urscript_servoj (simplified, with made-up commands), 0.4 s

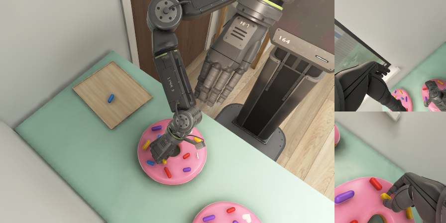R joints 86 32 -122 92 39 -57 104, 577 -167 867, 0 0 -100, 96 -27 0, 3, tips 13 27 104, 14 48 106, 5 38 53, -8 35 47, -18 35 43. L joints 147 -4 -120 72 120 -69 65, 516 -90 1324, 0 0 -100, -100 0 0, 81, tips 13 10 103, 18 -89 104, 3 -90 105, -11 -90 102, -24 -88 86. Torso joints 784. Base. Camera 783 14 1683, -38 -31 -87, -63 77 1
right: servoj([1.4978, 0.5619, -2.1232, 1.6099, 0.6863, -0.9971, 1.8123])
right: rq_move(246)
right: set_thumb([0.013, 0.027, 0.104])
right: set_index([0.014, 0.048, 0.106])
right: set_middle([0.005, 0.038, 0.053])
right: set_ring([-0.008, 0.035, 0.047])
right: set_little([-0.018, 0.035, 0.043])
left: servoj([2.5629, -0.0656, -2.0867, 1.2622, 2.0967, -1.2056, 1.1364])
left: rq_move(0)
left: set_thumb([0.013, 0.010, 0.103])
left: set_index([0.018, -0.089, 0.104])
left: set_middle([0.003, -0.090, 0.105])
left: set_ring([-0.011, -0.090, 0.102])
left: set_little([-0.024, -0.088, 0.086])
set_torso([0.784])
set_base([0.000, 0.000, 0.0000])

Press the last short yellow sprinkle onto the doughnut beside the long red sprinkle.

right: servoj([1.5023, 0.5680, -2.1198, 1.6166, 0.6897, -0.9995, 1.8068])
right: rq_move(255)
right: set_thumb([0.014, 0.039, 0.100])
right: set_index([0.015, 0.036, 0.101])
right: set_ring([-0.009, 0.034, 0.048])
set_base([0.000, 0.000, 0.0001])
